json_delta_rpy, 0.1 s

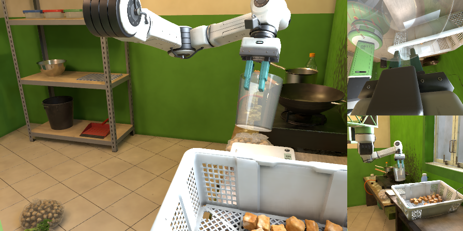R 640 -155 321, -40 -30 -87, 60 -80 0, 26. Camera 100 -743 530, 43 83 -35, 88 -47 -2

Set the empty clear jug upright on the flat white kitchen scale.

{"arm": {"position": {"x": 13.4, "y": 11.5, "z": -18.7}, "rotation": {"roll": 2.4, "pitch": -3.2, "yaw": -0.1}, "grip": 0.00}}
